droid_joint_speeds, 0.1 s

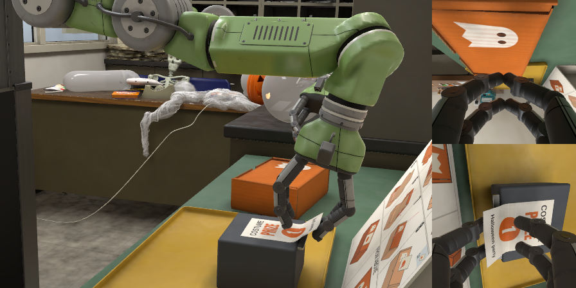R joints 6 51 18 22 48 -133 -135, 621 -257 100, -26 1 -97, -97 4 26, 29, tips 18 -25 147, 18 20 147, -18 22 147, -18 -22 147. L joints 15 39 33 12 100 -143 -148, 583 166 138, -24 -73 -64, 96 -28 -4, 0, tips 19 5 146, 18 -8 146, -18 -5 146, -18 8 146. Torso joints 709. Base. Camera 669 -995 369, -23 95 -22, 97 24 3

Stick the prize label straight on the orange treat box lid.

[0.01, 0.16, -0.18, -0.03, -0.07, 0.10, -0.07, 0.85, 0.000, 0.016, 0.000, 0.000, -0.017, 0.000, 0.000, -0.018, 0.000, 0.000, 0.018, 0.000, 0.00, 0.00, 0.00, 0.00, 0.00, 0.00, 0.00, 1.00, 0.000, 0.000, 0.000, 0.000, 0.000, 0.000, 0.000, 0.000, 0.000, 0.000, 0.000, 0.000, 0.000, 0.000, 0.000, 0.00]
